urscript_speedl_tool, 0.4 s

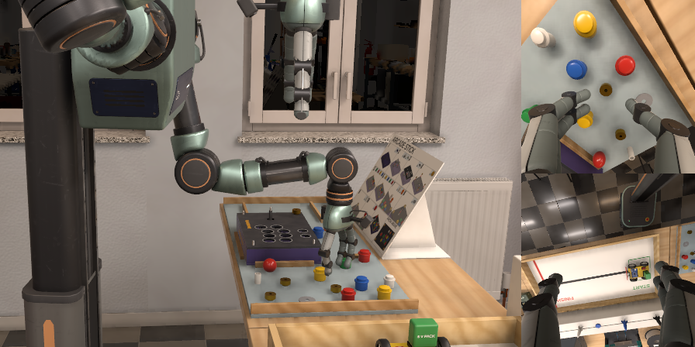R 53 116 904, 0 100 0, 2 0 100, 126, tips 0 -75 146, 12 74 147, -12 74 147. L 186 570 1508, 0 100 1, -59 1 -81, 49, tips 0 33 145, 12 -33 147, -12 -33 146. Base. Camera 649, 1 23 97, 100 -2 0

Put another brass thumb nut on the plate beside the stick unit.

speedl(in_tool([0.000, 0.000, 0.000, 0.00, 0.00, 0.00]), a=5) # right
rq_move(0) # right
set_thumb([0.000, 0.000, 0.000]) # right
set_index([0.000, 0.000, 0.000]) # right
set_middle([0.000, 0.000, 0.000]) # right
speedl(in_tool([0.002, -0.004, 0.108, -0.02, 0.00, 0.00]), a=5) # left
rq_move(209) # left
set_thumb([0.000, -0.038, 0.001]) # left
set_index([0.000, 0.037, 0.000]) # left
set_middle([0.000, 0.034, 0.001]) # left
set_base([0.000, 0.000, 0.000])
